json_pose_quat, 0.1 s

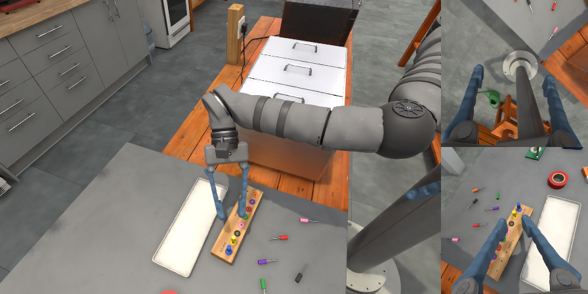R 648 -276 97, 30 63 -72, 90 -44 0, 30. L 416 0 237, 0 0 -100, -38 -93 0, 124. Camera 804 -82 607, -36 -56 -75, -84 54 0
{"right": {"position": [0.648, -0.276, 0.097], "rotation": [0.200, -0.787, -0.490, -0.317], "gripper": 0.030}, "left": {"position": [0.416, 0.000, 0.237], "rotation": [0.001, 0.981, -0.193, 0.000], "gripper": 0.124}}

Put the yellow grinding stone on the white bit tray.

{"right": {"position": [0.655, -0.262, 0.094], "rotation": [0.199, -0.787, -0.490, -0.317]}}
